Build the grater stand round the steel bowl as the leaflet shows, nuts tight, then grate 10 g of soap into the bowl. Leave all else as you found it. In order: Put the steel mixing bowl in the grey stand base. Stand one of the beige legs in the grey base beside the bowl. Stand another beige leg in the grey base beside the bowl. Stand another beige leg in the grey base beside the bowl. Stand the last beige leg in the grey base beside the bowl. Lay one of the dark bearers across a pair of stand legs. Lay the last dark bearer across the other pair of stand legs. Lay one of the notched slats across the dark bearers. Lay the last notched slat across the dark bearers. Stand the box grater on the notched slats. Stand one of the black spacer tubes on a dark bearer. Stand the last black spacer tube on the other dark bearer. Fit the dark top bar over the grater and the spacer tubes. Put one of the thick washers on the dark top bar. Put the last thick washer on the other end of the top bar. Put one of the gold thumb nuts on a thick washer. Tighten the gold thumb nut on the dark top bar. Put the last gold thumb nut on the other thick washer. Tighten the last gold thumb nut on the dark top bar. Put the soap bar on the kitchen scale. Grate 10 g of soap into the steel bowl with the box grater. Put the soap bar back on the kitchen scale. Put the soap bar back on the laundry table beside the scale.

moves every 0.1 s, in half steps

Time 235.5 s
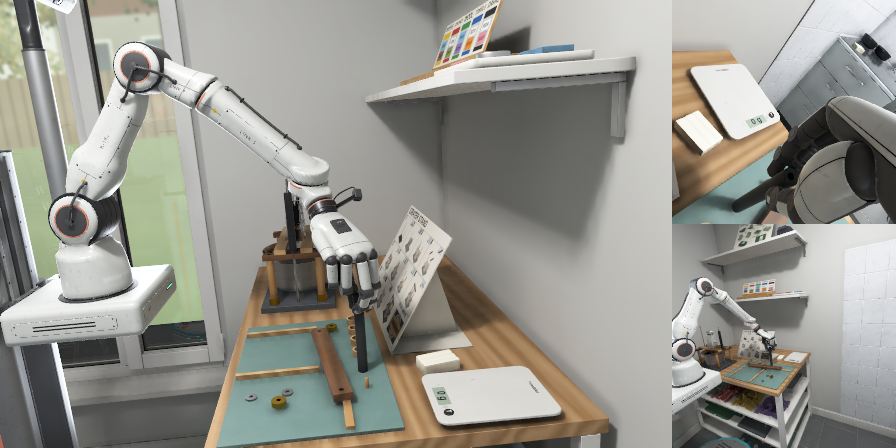C512 R505600498500600500551500414009t521551676i533581678m508581678r486557585l470557577e402471527

R497484499
R498468501r500501497l500501497
R499450503
R497442511498496501500r499502498l500501498
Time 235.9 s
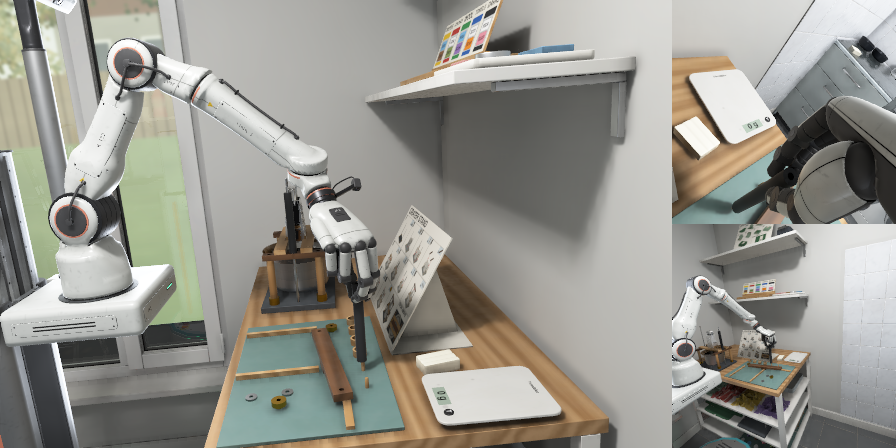C512 R505592499500600499551500414009t521551676i533581678m508581678r486559581l469559573e399469527

R491436537497490502500t503526490i498487495m500488494
R485440568495486503500t504529489i497485494m500487493r499502499
R482444586494484501500t504532487i497483493m499485492r500502499
R478448592497482502500t504534486m499484492
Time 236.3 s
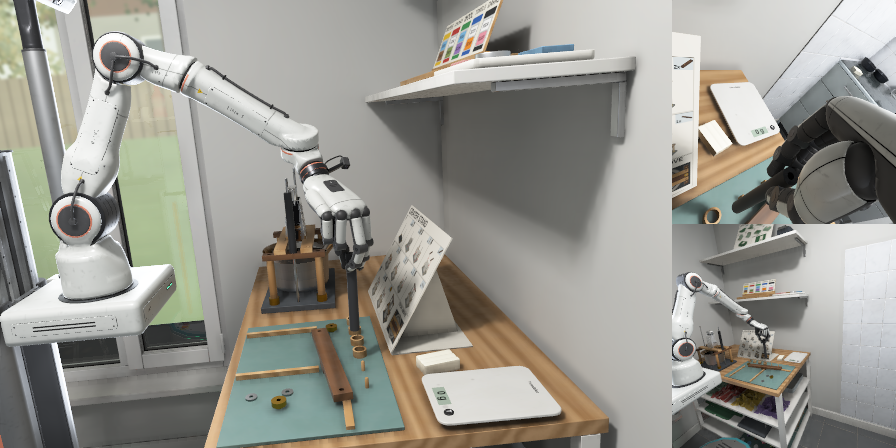C512 R502579514500600495560496420009t521551676i534581678m508581677r486561580l469559572e390465531

R478448595497482502500
R477450593497482502500i496483493
R478452595498482501500
R476452596500482500500
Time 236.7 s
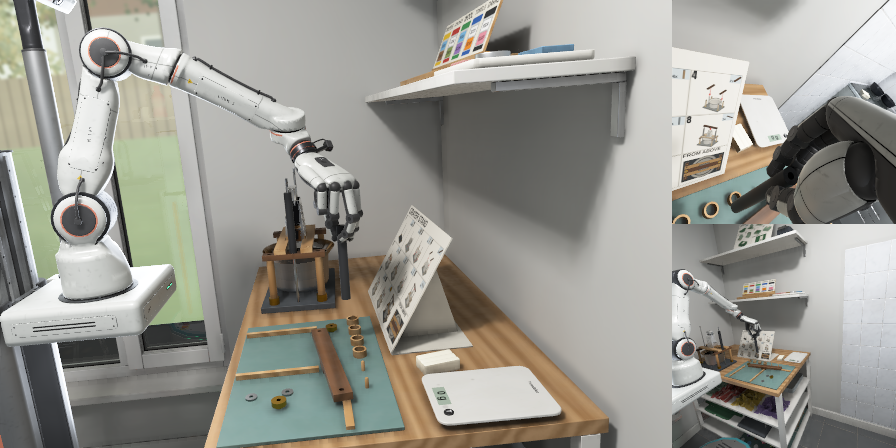C512 R498569534500600492570494429009t521551676i534581678m509581677r486561580l469559572e381462535

R474452597498482501500
R474454593498482501500
R473454595500480500500
R472456594500480500500
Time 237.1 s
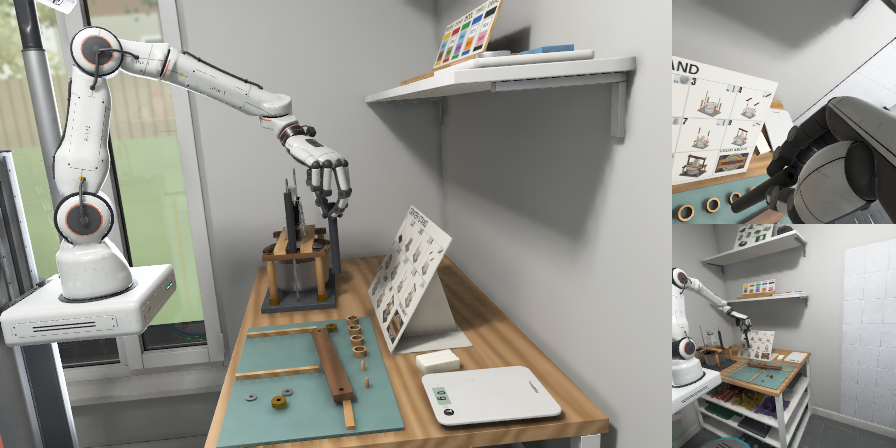C512 R493560552502599490578492438009t521551676i534581678m509581677r486561580l469559572e374461536

R471452596500482500500
R470452594497482499500
R469454593497480499500
R469454593500480500500
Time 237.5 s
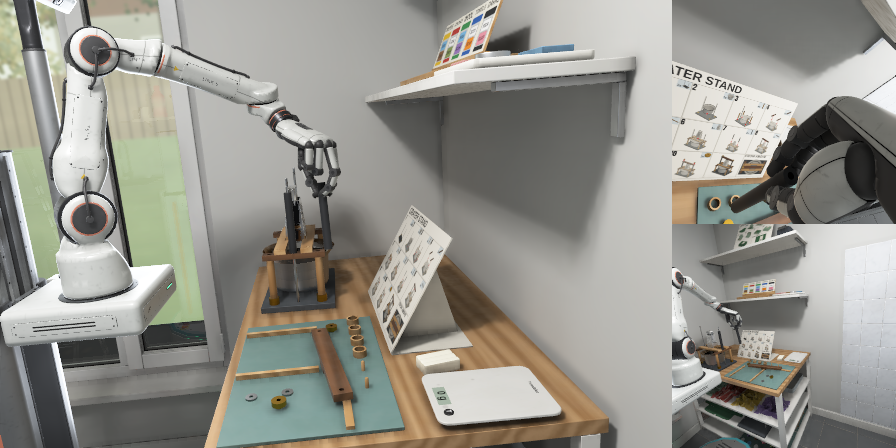C512 R487549576505599487587489451009t521551676i534581678m509581677r486561580l469559572e370460538

R469454593499480498500
R469454593499482498500
R467454592499482498500
R466456590499480498500
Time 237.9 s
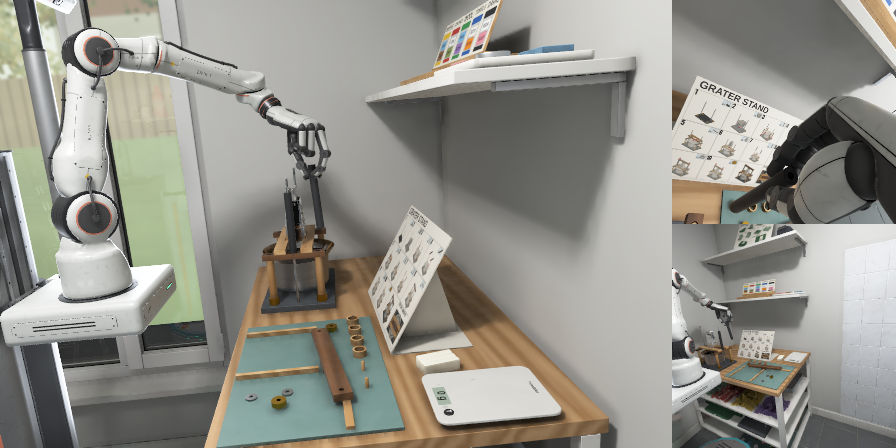C512 R481540594509599486592487462009t521551676i534581678m509581677r486561580l469559572e369460541

R466456590498480497500
R466454590498480497500
R464454591498480497500
R463456589497480495500
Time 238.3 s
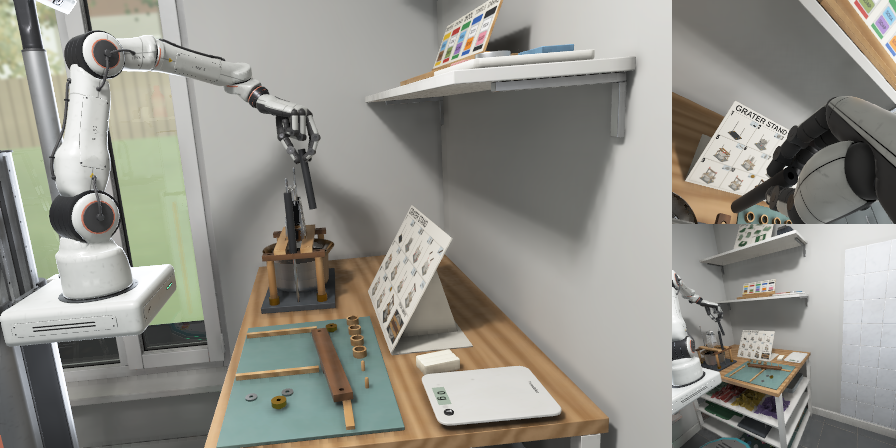C512 R473529617515598485596482479009t521551676i534581678m509581677r486561580l469559572e369461545

R461456590497480495500
R460456589497480495500
R460456589496478493500
R459458587496478493500t505533486
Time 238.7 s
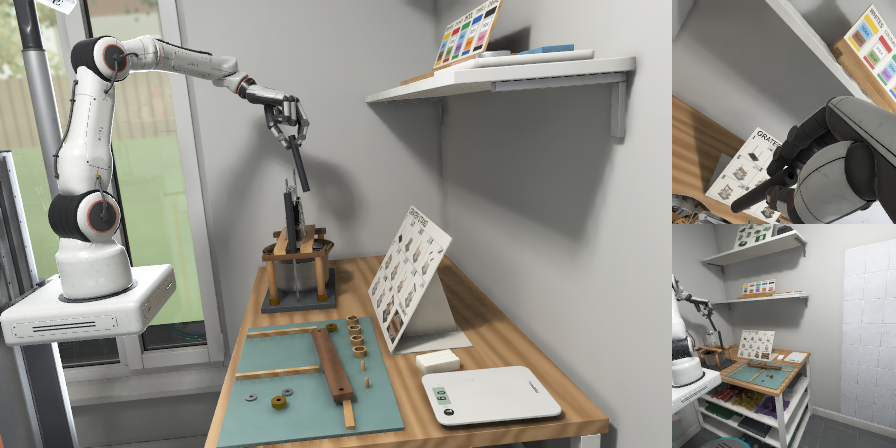C512 R466520637522596484597477494009t521551676i534581678m509581677r486561580l469559572e369462552

R456458589496478493500
R455458587496478493500
R452460586496478493500
R449460586495478491500
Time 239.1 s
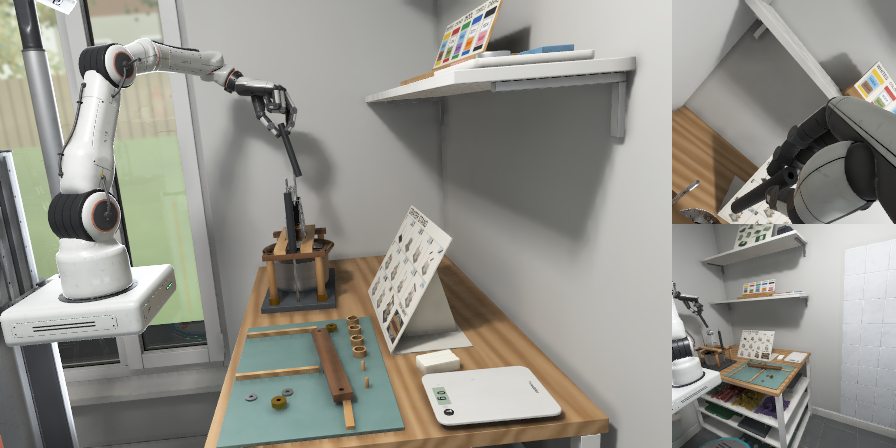C512 R456511657530594483595472511008t522551676i534581678m509581677r486561580l469559572e368465560

R448462584494478490500
R450464583494478490500
R454468574491480489500
R461474561492482491500
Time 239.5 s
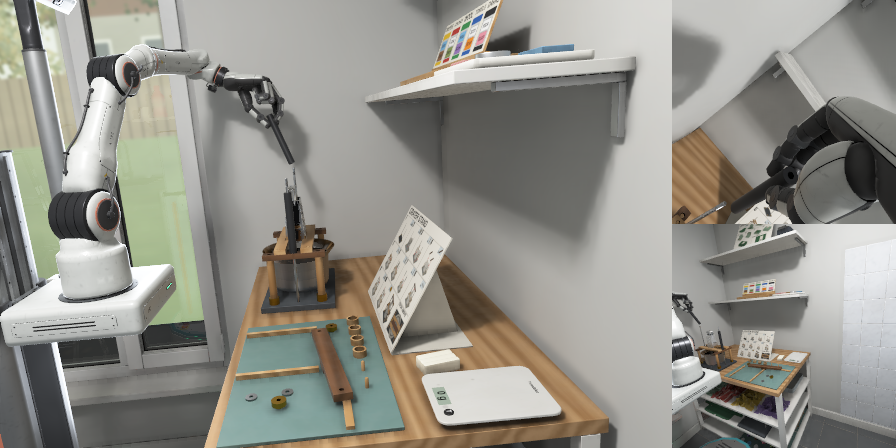C512 R446504674540590482590466528008t522551676i534581678m509581677r486561580l469559572e367470571

R478496535496488493500
R493516508501496497500
R500518496
R502504495
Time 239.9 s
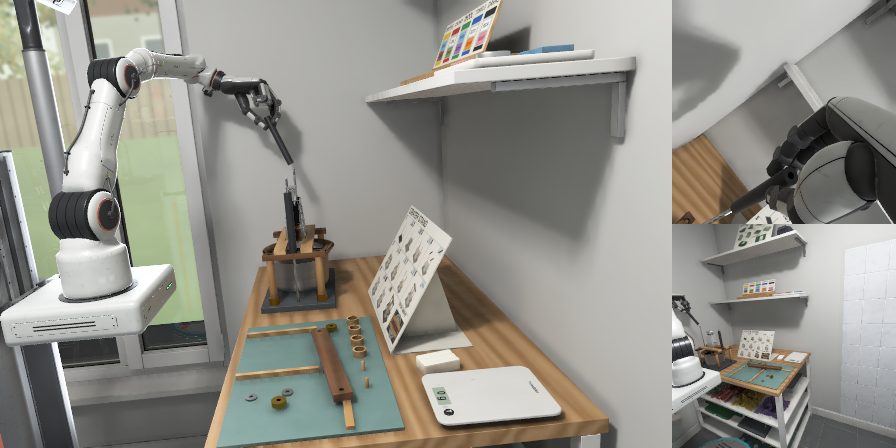C512 R445506677542589483588464531008t522551676i534581678m509581677r486561580l469559572e366471573

hold
hold
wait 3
R502498495
hold
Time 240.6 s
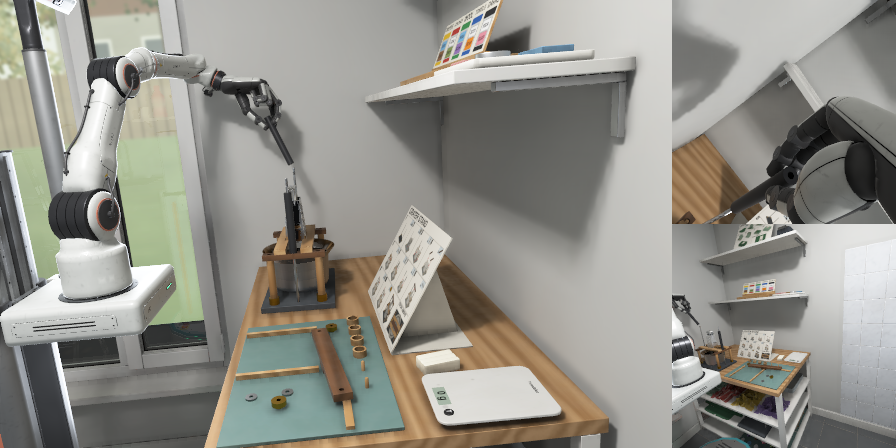C512 R445506677542589483588464531008t522551676i534581678m509581677r486561580l469559572e366471572

hold
hold
R500506496
R500514496501498497500
R500518496
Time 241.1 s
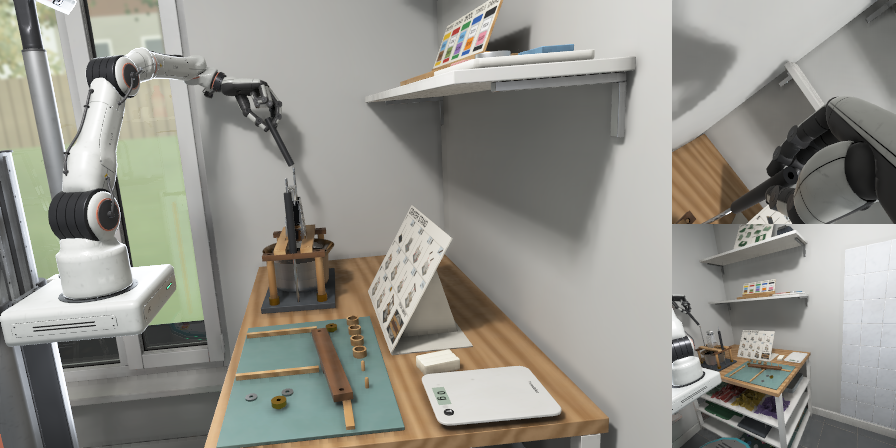C512 R445508677543589483588464531008t522551676i534581678m509581677r486561580l469559572e366470571

R500516496501500497500
R504512495
R508508493500500500500
R513502490502500503500
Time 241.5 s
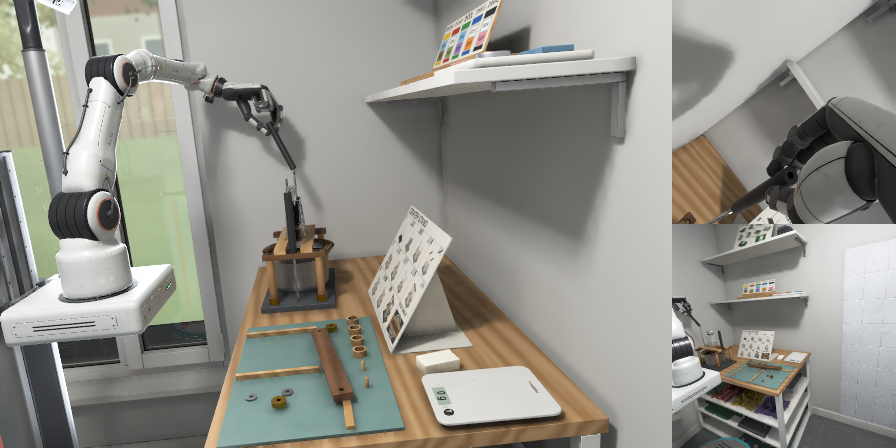C512 R446510676544588483587462531008t522551676i534581678m509581677r486561580l469559572e366470571

R519496489503500510500
R531492485506500519500
R540490482510500526500
R547490478513500532500
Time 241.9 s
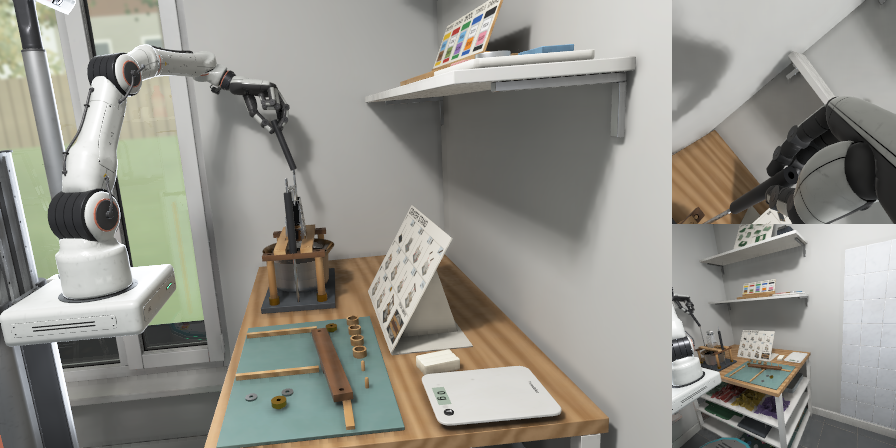C512 R451509674532594488591472530008t522552676i534581678m509581677r486561580l469559572e369469569

R551492476515500535500
R552492478514500533500
R546492479514500529500
R531498485511500519500
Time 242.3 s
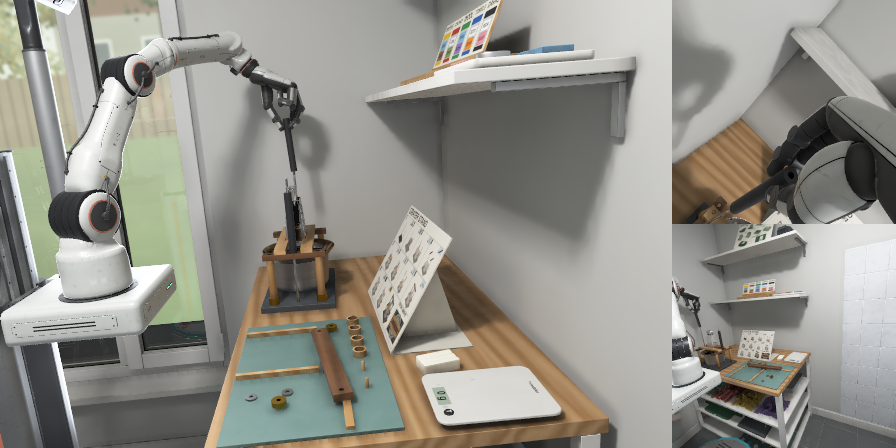C512 R460508670508600497596493528008t522552676i534581678m509581677r486561580l469559572e377471569

R513504490506500510500t505532487i496481493m499483492
R502502495
hold
hold
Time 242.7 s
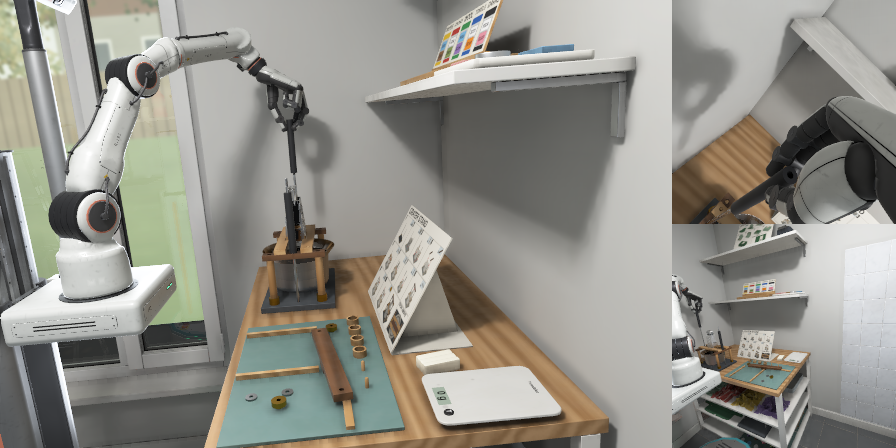C512 R462509670503600500596497528008t522551676i535581678m510581678r486561580l469559572e379471568

hold
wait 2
R496498497
hold
hold
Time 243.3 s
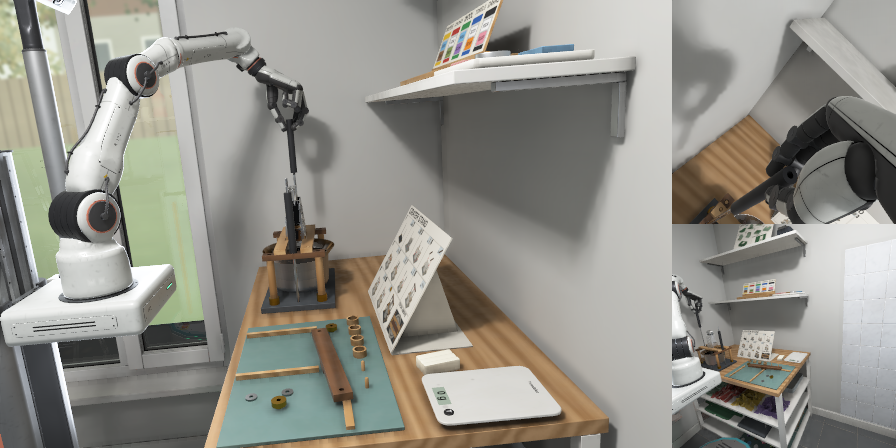C512 R462509670504600500596497528008t522551676i535581678m510581678r486561580l469559572e379471568

hold
R498512497
R498528497
R499554498
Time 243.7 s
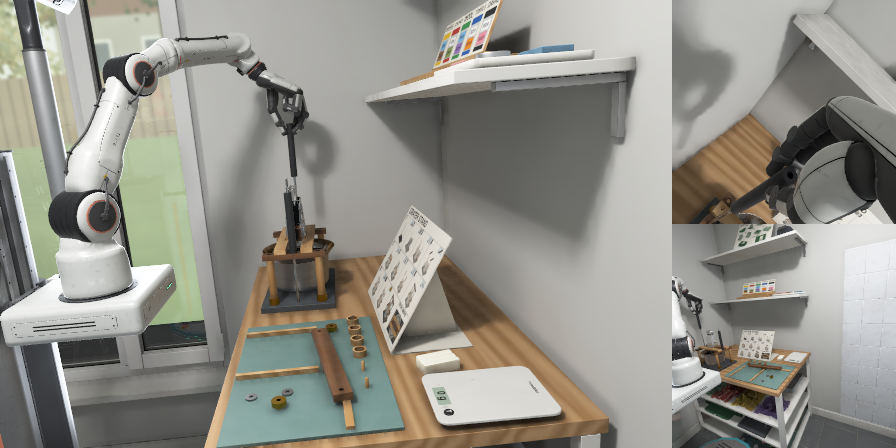C512 R462512670504600500596497528008t523551676i535581678m510581678r486561580l469559572e378471567

R499574498
R498590497
R498592497502500499500
R498592497
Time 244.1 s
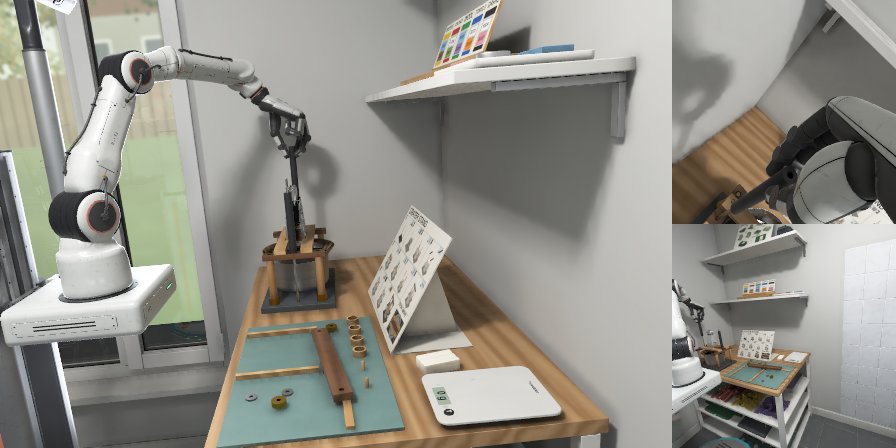C512 R462531670504600500596497528008t523551676i535581678m510581678r486561580l469559572e377469565

R498590497
R498590497502500499500
R498586497
R498566497
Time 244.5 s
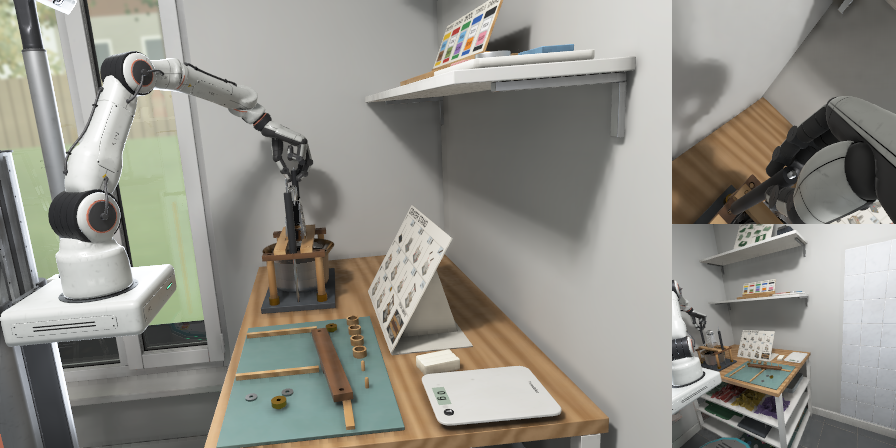C512 R462553669504600500596496528008t523551676i535581678m510581678r486561580l469559572e378470566

R498546497
R498530497
R499520498
R499510498
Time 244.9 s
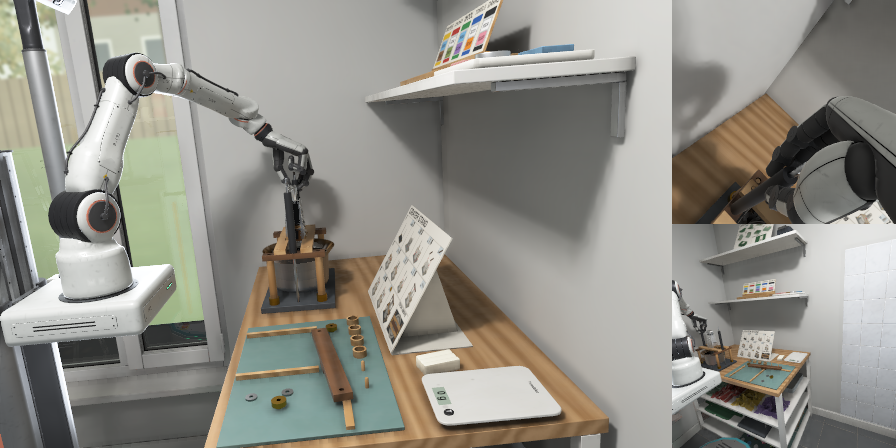C512 R462559670504600501596496528008t522551676i535581678m510581678r486561580l469559572e378471567

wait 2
Rt502517495i497490497m499491496
Rt500501500i500499500m500499500
Rt500499500i500501500m500501500
Rt500499500i500502500m500502500
Rt500499499i500502499m500502499
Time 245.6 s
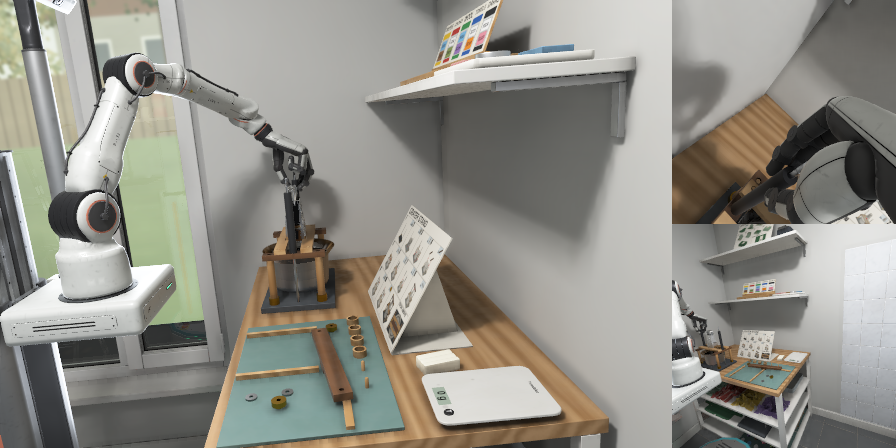C512 R462559670504600501596496528013t522548677i535583678m509583678r486561580l469559572e378471568

Rt500498500i500503500m500503500
Rt500492500i500510500m500509500r500497504l501498504
Rt500490500i499511500m500512500r500496505l500498505
Rt499493500i499507500m500508500r500498509l501498508
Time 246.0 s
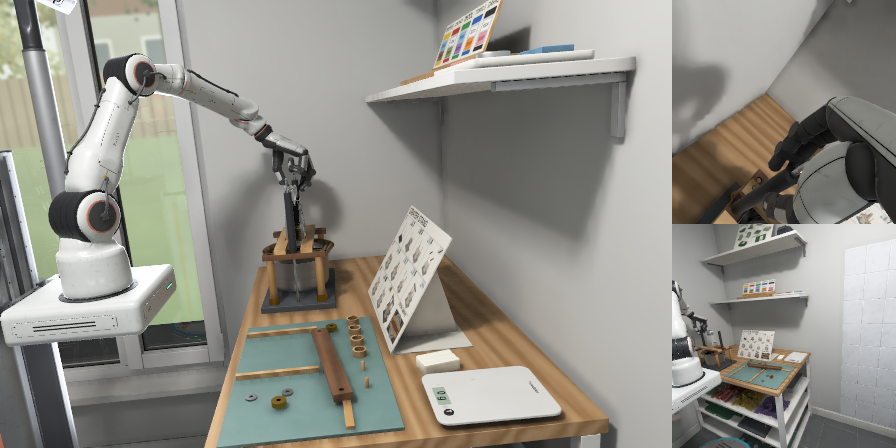C512 R462560670504600501596496528030t522541676i535592678m509592677r486558583l469557575e378471568

Rm500502500r500499507l501499506
Rr500500506l500500504
Rl500500502
Rr500500503l500500502
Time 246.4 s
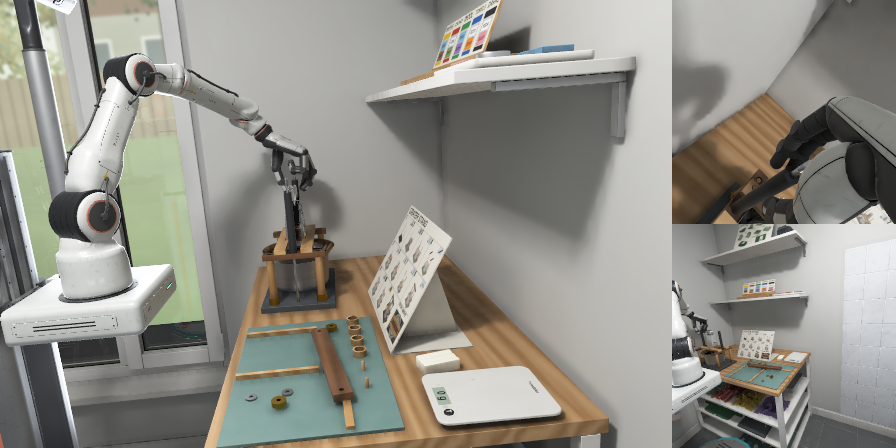C512 R462560670504600501596496528035t521538676i534594678m509594677r486557592l469556583e378471568

hold
R498496497l501499502
hold
R499490498
R499478498
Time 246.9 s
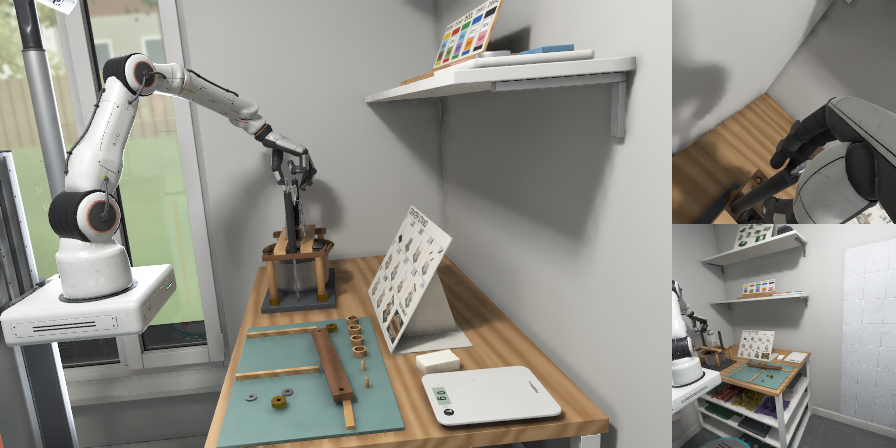C512 R462559669504600501596496528035t521538676i534594678m509594677r486557594l470555584e378471567

R499458498
R498440497
R498438497
R498452497
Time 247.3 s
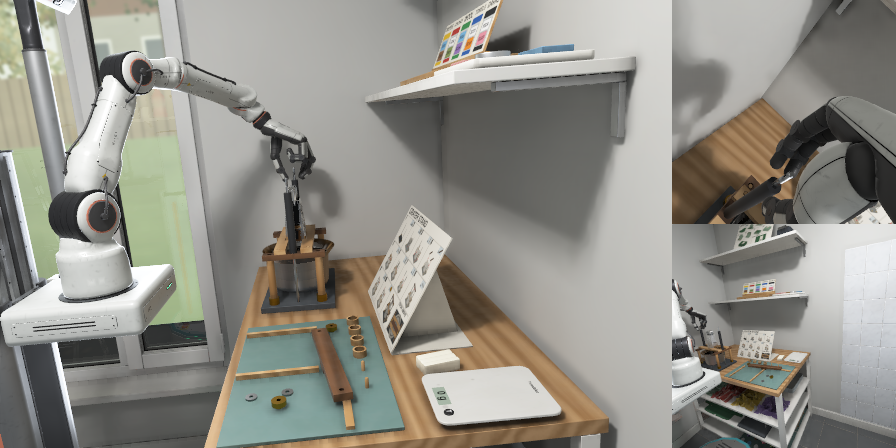C512 R462548669504600501596496528035t521538676i534594678m509594677r486557594l470555584e377469566

R499472498
hold
hold
hold
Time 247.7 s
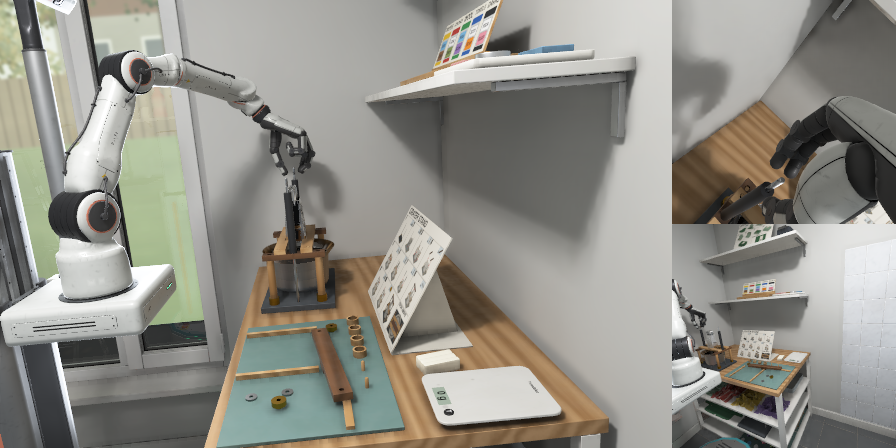C512 R462545669504600501596496528035t521538676i534594678m509594677r486557594l470555584e377469565

hold
R505496488500506500500t500498500i500503500m500503500
R513496474501512502500t500497500
R524496457500522504500t500495500i500505500m500505500
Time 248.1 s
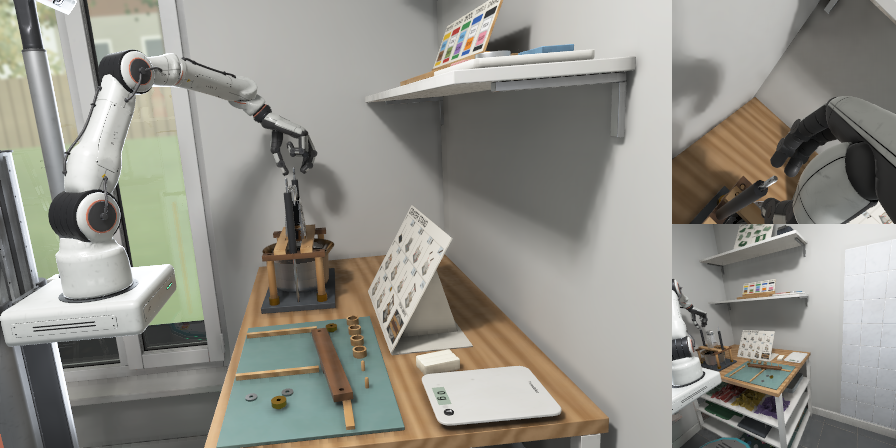C512 R464545666503600501598497522040t521536676i534597678m509597677r486557594l470555584e377469565

R533496440500530504500t500498500i499502500m500503500
R538496433500534504500t500495500i499505500m500506500
R539498426500538504500t500498500i500502500m500502500
R539498426497538504500t500494500i500505500m500505500
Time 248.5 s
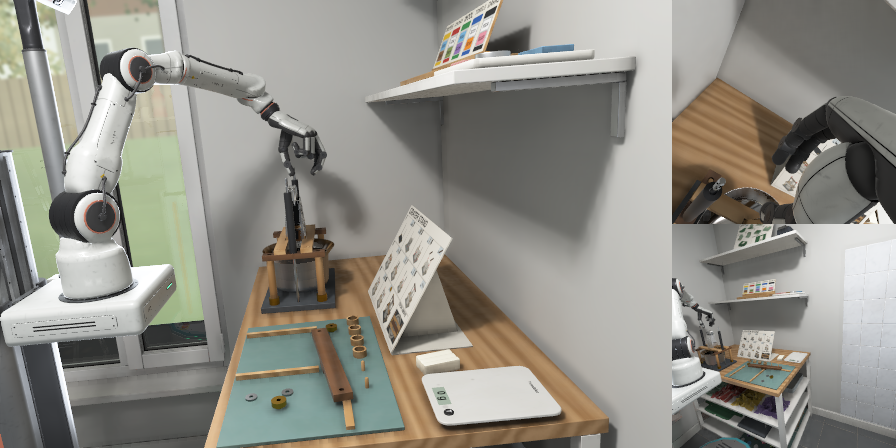C512 R472545651500600501600500495049t521532676i534602678m509602677r486557594l470555584e379468562

R536500425497538504500
R533506424497538504500
R530510423497538504500
R525514426497538504500
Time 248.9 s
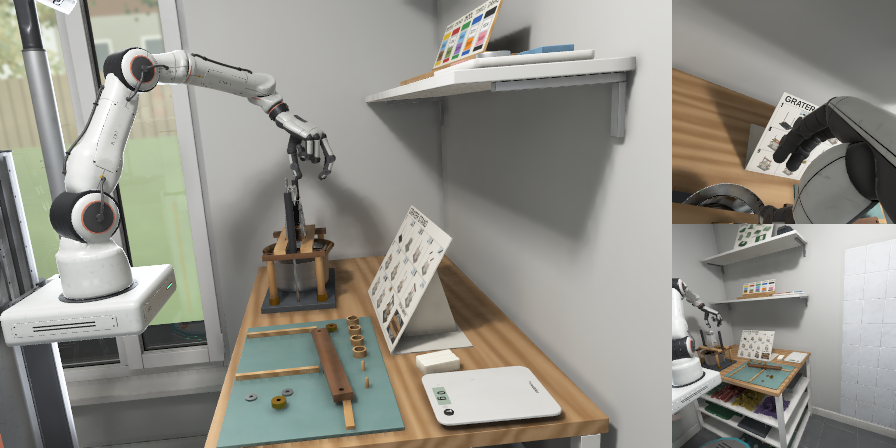C512 R479546635497600502594503467056t521528676i533605678m509605677r486557594l470555584e382469561

R522520428496538505500
R521524427495538503500
R518528426495538503500
R514530426496540505500
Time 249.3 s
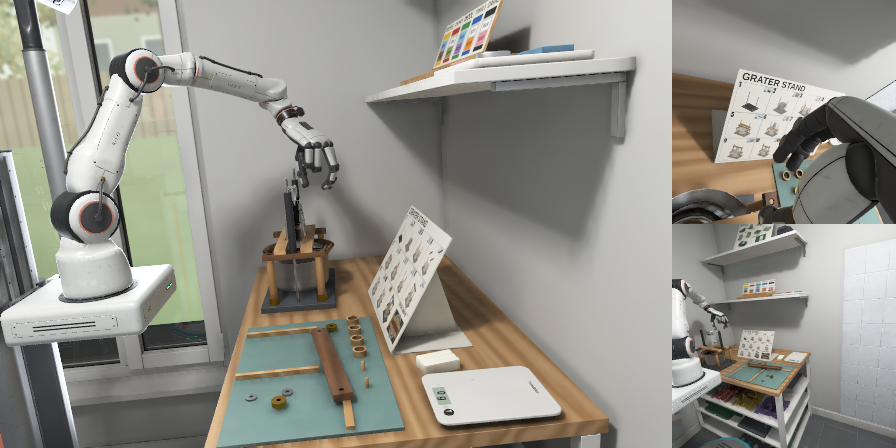C512 R482551622495600501583505445056t521528676i533605678m509605677r486557594l470555584e385469560

R512532427496540505500
R512534427493538504500
R509536426493538504500
R507536427495538503500
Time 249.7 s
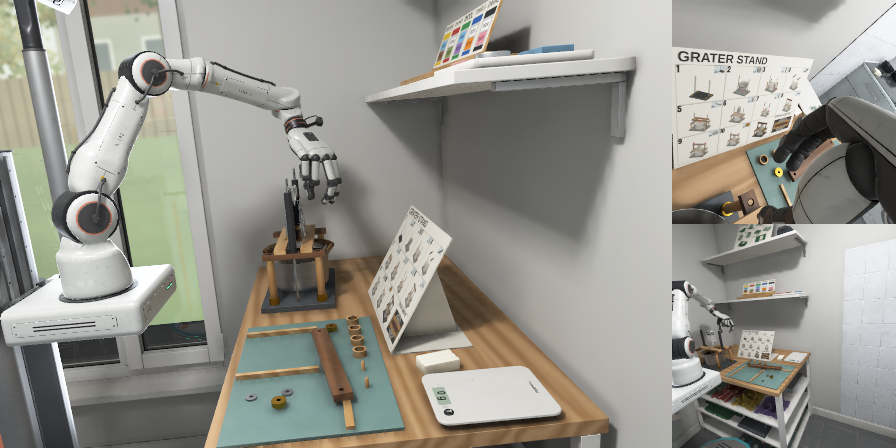C512 R485560604492600500560505420056t521528676i533605678m509605677r486557594l470555584e390471560

R507534427495538503500
R507536427493538504500
R507538427493538504500
R506538425494538501500
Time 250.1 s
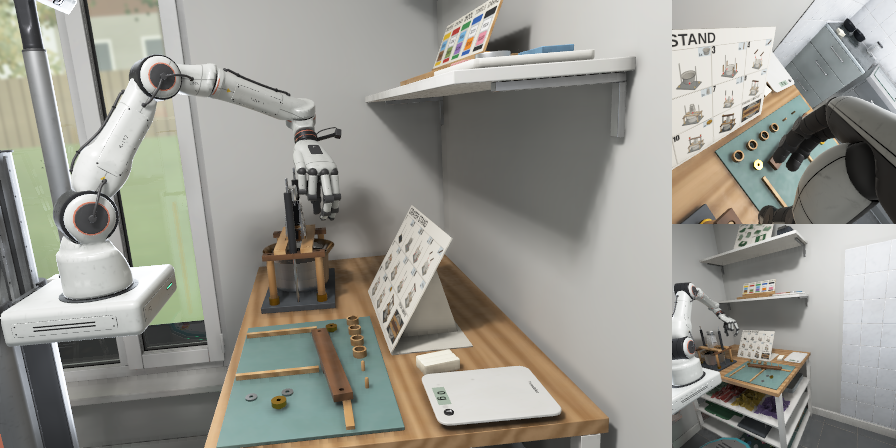C512 R487568589490599500535503406056t521528676i533605678m509605677r486557594l470555584e396474559

R505536426494538501500
R502534430494538501500
R504536429494536501500
R504538429495536503500
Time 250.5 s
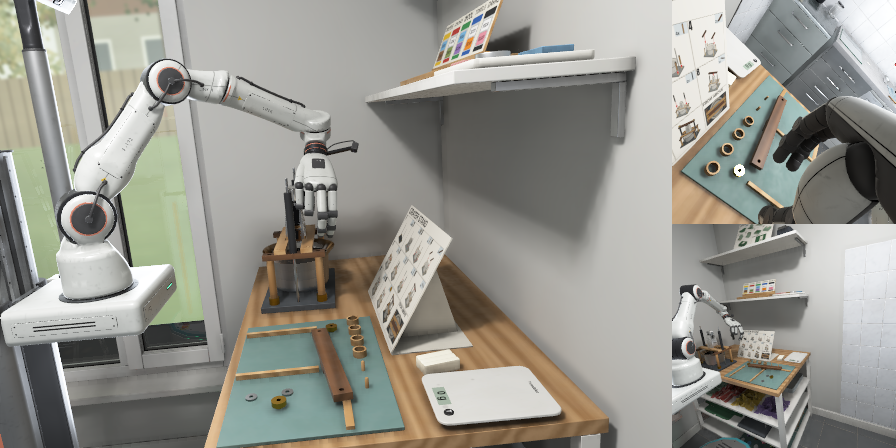C512 R488576573489599499507500400056t521528676i533605678m509605677r486557594l470555584e402477557

R503538427495538503500
R501536428494538501500
R501536428494538501500
R501536428494536501500
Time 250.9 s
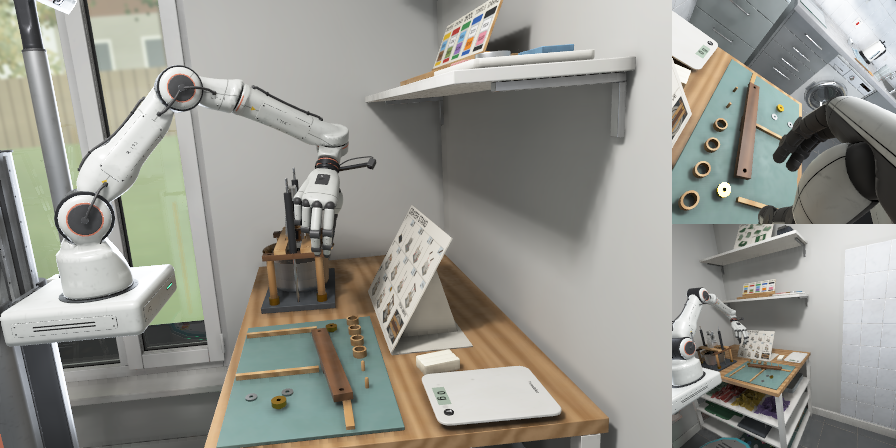C512 R488585558487599499478496403056t521528676i533605678m509605677r486557594l470555584e410481554

R501536428494536501500
R499536429494538501500
R499536429493538499500
R499536429493536499500
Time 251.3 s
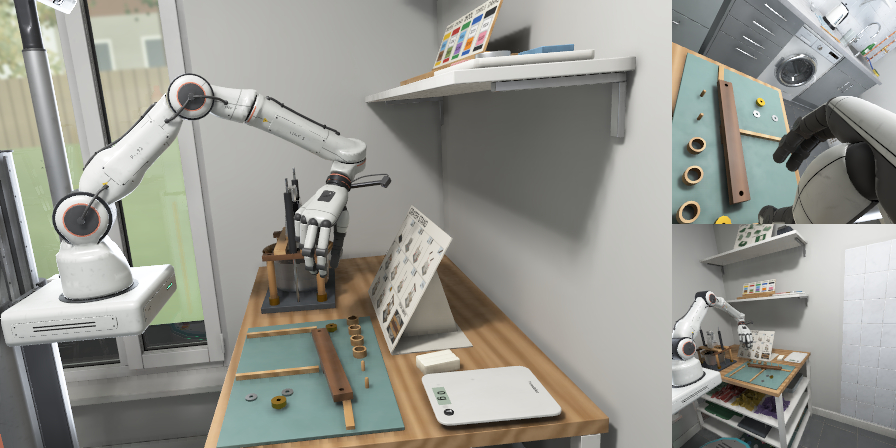C512 R488592545487599498454492411056t521528676i533605678m509605677r486557594l470555584e418487549

R499538429496538500500
R500536431496538500500
R498536430493536499500
R497536433495536498500
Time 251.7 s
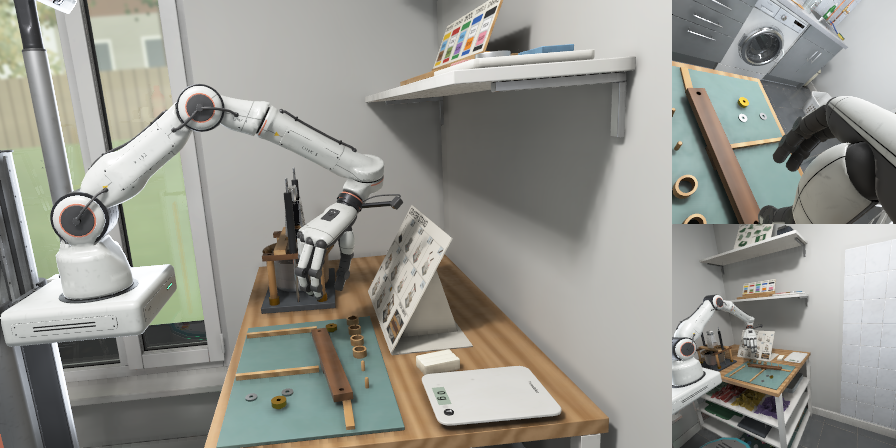C512 R488602528486599497429488431056t521528676i533605678m509605677r486557594l470555584e425493541

R496536436495536498500
R498536435495538498500
R497536437495538498500
R496536440495536498500
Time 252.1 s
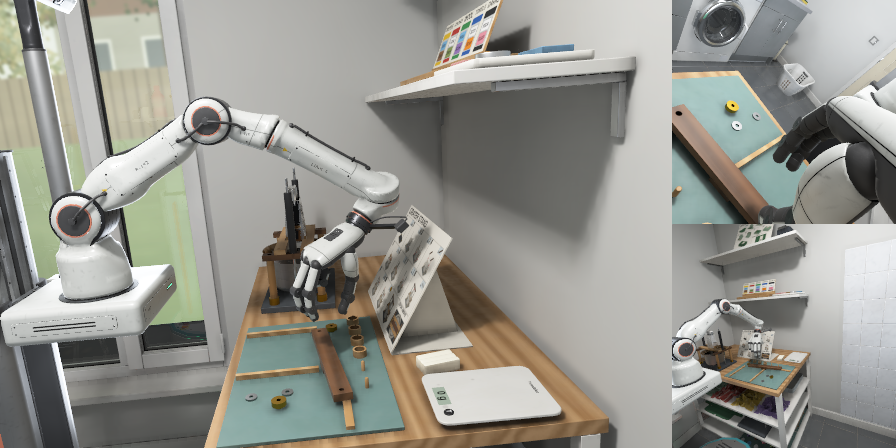C512 R488610514486599497412486455056t521528676i533605678m509605677r486557594l470555584e431501533

R497536445495536498500
R496534452495536498500
R496532461495532498500
R498530476497520499500
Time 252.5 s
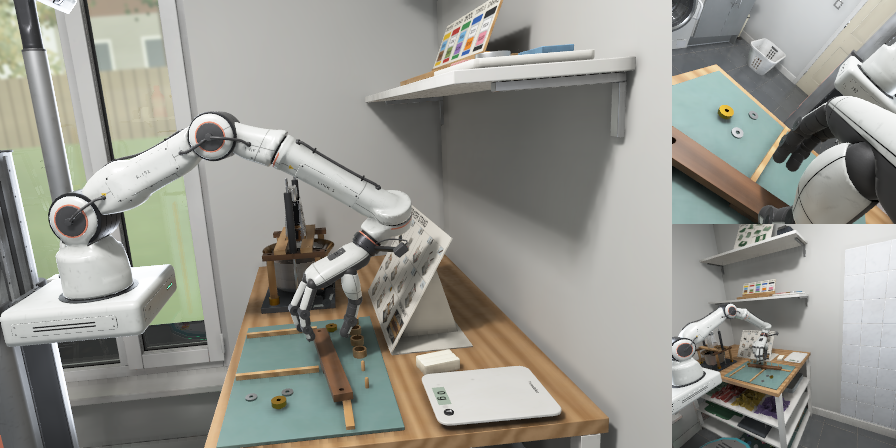C512 R487618504486599497403485479056t521528676i533605678m509605677r486557594l470555584e436509525

R499526489499508498500
R496514497
R497502499
hold
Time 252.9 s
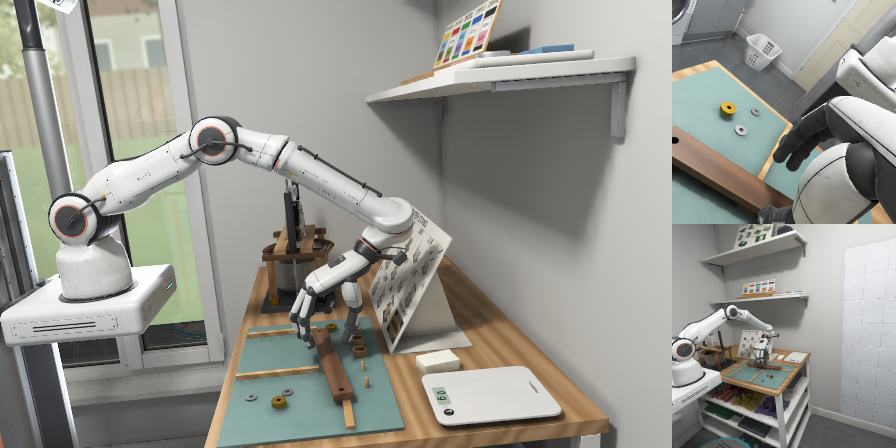C512 R487620504486599497403486481056t521528676i533605678m509605677r486557594l470555584e437511523

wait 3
R498498501
hold
R498500501
hold
hold
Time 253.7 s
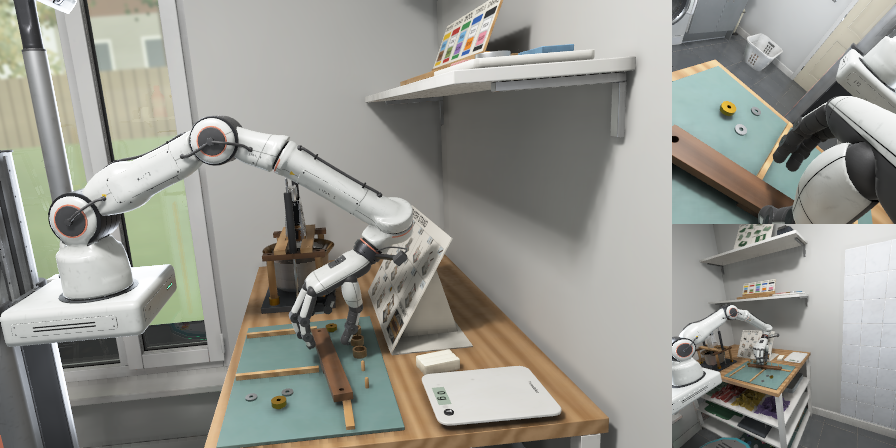C512 R487621504486599497403486481056t521528676i533605678m509605677r486557594l470555584e437511523

hold
R497510499t501503500i500499500
R497524499t501508499i500496499m499498499r500500499l500500499
R497536499t500502500i500499500m499500500r499500500l501500500
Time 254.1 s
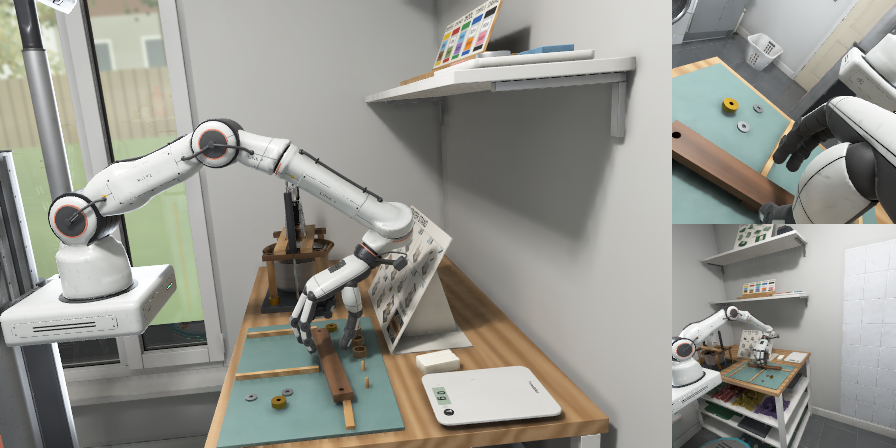C512 R487624504486599497403486481050t522533676i533602678m509604677r486557593l470555584e437512523

R497540499t500505500i500497500m500497500r500500498l500500499
R500536500t500497501i500501500m500499501r500500501l500500501
R497528499
R497514499
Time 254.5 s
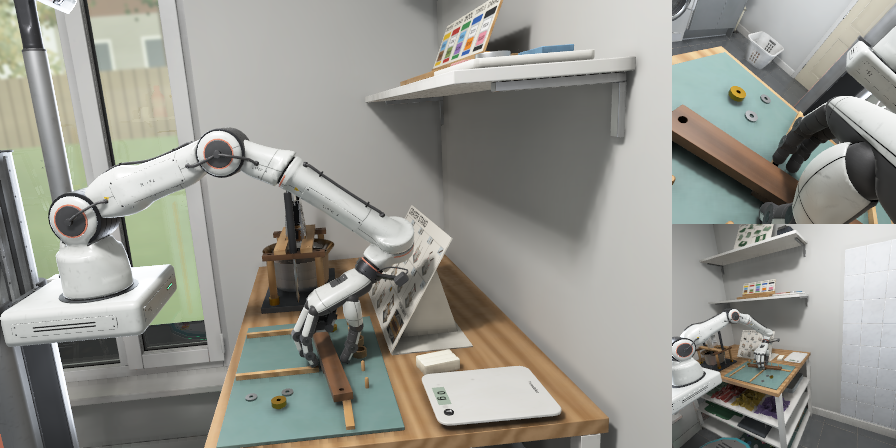C512 R487632504486599497403486481051t522531677i533603678m509603678r486557594l470555585e439518523

hold
Rt500504500i500498501m500497500
Rt500506500i500496501m500495500
Ri500495500m500495500
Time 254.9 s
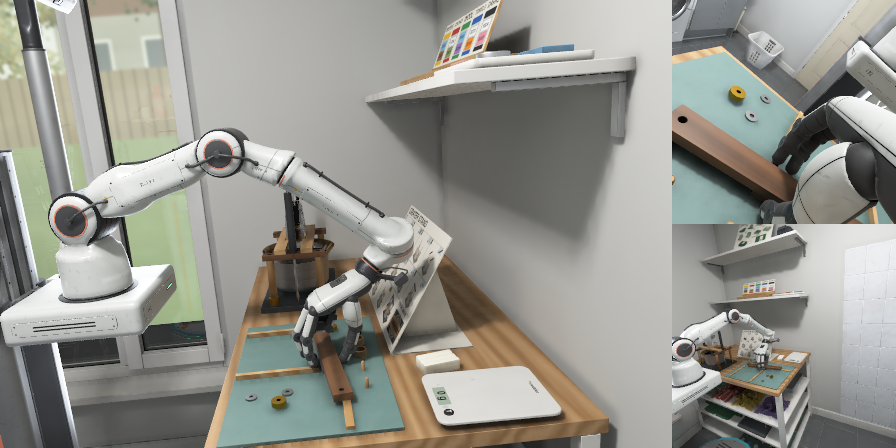C512 R487632504486599497403486481047t522534677i533602679m509601678r486557594l470555585e439518523

Rt500505500i500493500m500495500
R500502500502500499500t500505500i500493499m500495500
Rt499500500i500492499m500495500
Ri500492499m500499500
hold
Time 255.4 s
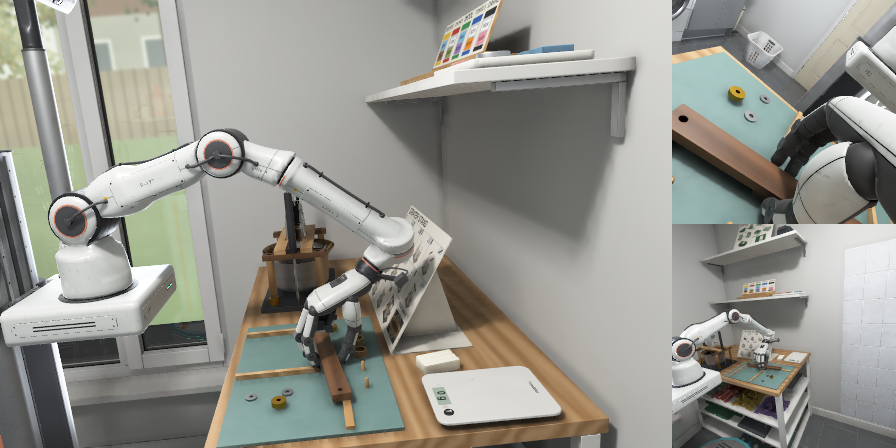C512 R486631504486599497403485481039t521536677i534597679m509595678r486557594l470555585e439518523

Ri500493500m500501500
Ri499493500
Ri499491499
Ri499489499
hold
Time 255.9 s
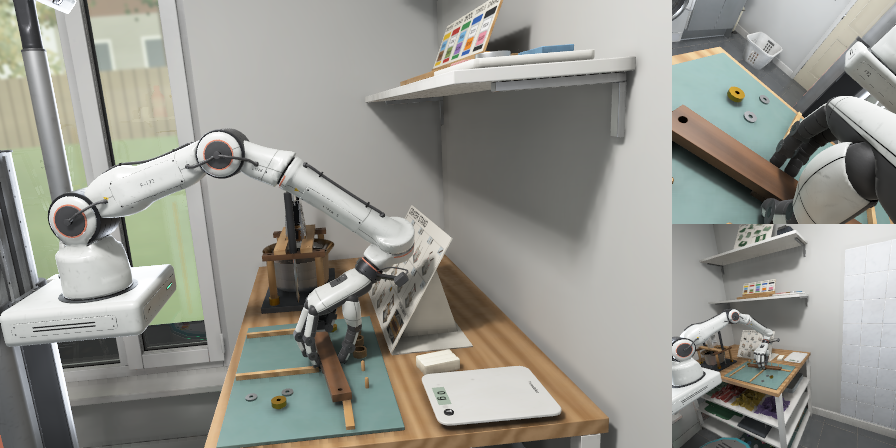C512 R486631504485599497403485481038t521536677i534595680m509596678r486557594l470555585e439518523

Ri499489499
Ri499490498
Rt501514497i498486496m500493498r500500498l501500498
Rt503528492i497481493m500487495r500500496l501500496
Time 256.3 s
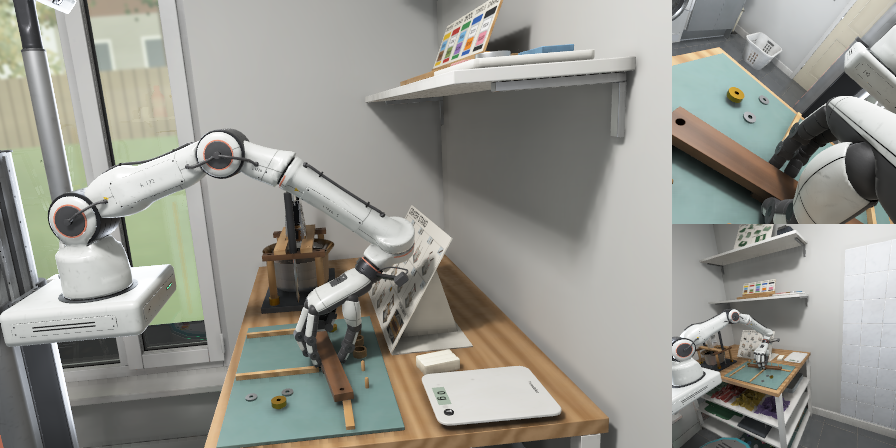C512 R486631504485599497403485481035t521537677i534593680m509594678r486557594l470555584e440518523

Rt504537487i496476491m499484493r500500496
Rt504536488m499485494r500500496l501501496
R500504500r500500496l501501496
Rr500500496
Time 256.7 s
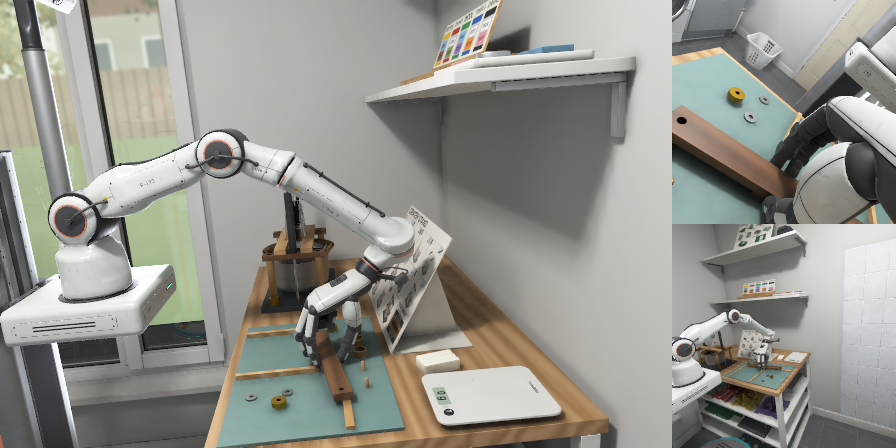C512 R486631504485599497403485481032t521539676i534592679m508593677r486557587l470556578e439518523

Rr500501496l500501497
Rr500501496l500501497
R500502500
R500490500r499501496l500501497
